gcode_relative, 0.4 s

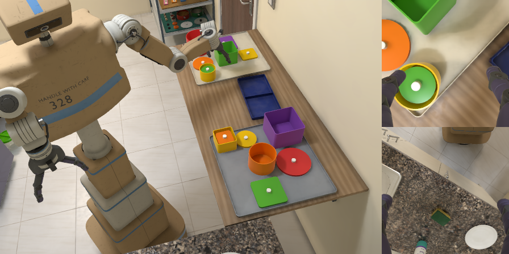R 352 -207 1317, 0 0 -100, 0 100 0, 126, tips 0 -74 146, 0 74 147. L 2 782 1039, -9 34 -94, 96 27 0, 103, tips 0 61 150, 0 -59 150. Base. Camera 1032 -223 2095, -54 40 -74, 67 74 -9

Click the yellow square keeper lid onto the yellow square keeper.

T2 G91 G1 X0.0 Y0.0 Z0.0 A0.0 B0.0 C0.0 S126.1
T2 M100 (thumb) 0.0 4.6 -2.0
T2 M100 (index) 0.0 -2.4 -0.7
